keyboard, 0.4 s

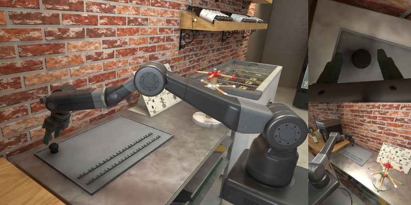R -416 498 844, -39 91 11, 26 -1 96, 58. Base. Camera 577, 2 35 94, 100 -5 0

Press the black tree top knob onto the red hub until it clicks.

> d1 w2
